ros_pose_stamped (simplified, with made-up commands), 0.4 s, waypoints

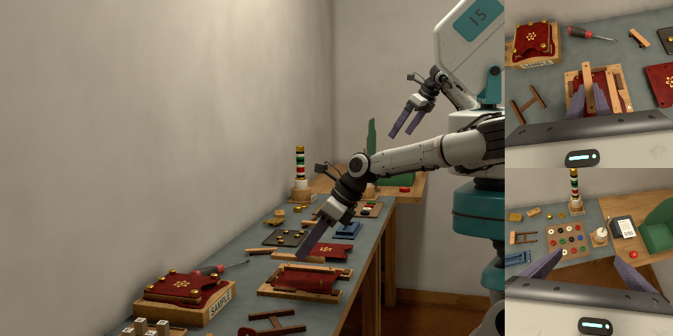R 462 -329 1132, 57 -3 -82, -6 -100 0, 128. L 345 540 929, 55 17 -82, 29 -96 0, 20. Base. Camera -331 1575 1338, 61 -77 -16, -79 -62 -4
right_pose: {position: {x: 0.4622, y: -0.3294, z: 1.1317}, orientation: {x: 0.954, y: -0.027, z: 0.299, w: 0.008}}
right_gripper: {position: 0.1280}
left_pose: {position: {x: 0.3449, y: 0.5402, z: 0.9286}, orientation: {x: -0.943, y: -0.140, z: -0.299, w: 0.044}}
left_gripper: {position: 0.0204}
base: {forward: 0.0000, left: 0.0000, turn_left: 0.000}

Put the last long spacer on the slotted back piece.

right_pose: {position: {x: 0.4622, y: -0.3301, z: 1.1314}, orientation: {x: 0.954, y: -0.026, z: 0.299, w: 0.006}}
left_pose: {position: {x: 0.3242, y: 0.5689, z: 0.9102}, orientation: {x: -0.943, y: -0.141, z: -0.298, w: 0.045}}
left_gripper: {position: 0.0094}
base: {forward: -0.0003, left: 0.0000, turn_left: 0.000}
